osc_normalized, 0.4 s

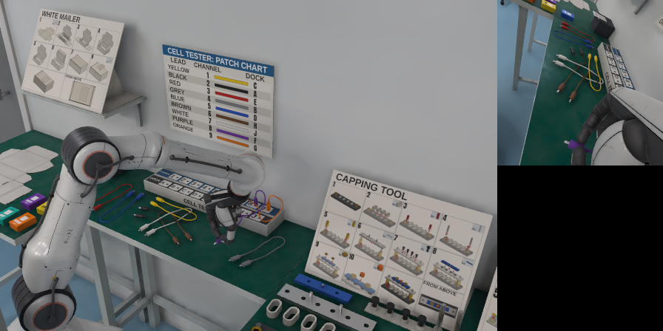R 506 -262 56, -14 -7 -99, 67 73 -15, 0, tips 25 52 155, 26 79 157, 9 64 89, -14 61 79, -31 59 72. Base. Camera -620 -691 983, 83 26 -49, 29 -96 -1

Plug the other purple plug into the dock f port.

[0.292, 0.172, 0.111, -0.607, -0.253, 0.007, 1.00, 0.004, 0.034, -0.018, 0.010, -0.031, -0.019, 0.000, 0.000, 0.000, 0.000, 0.000, 0.000, 0.000, 0.000, 0.000, 0.000, 0.000, 0.000]
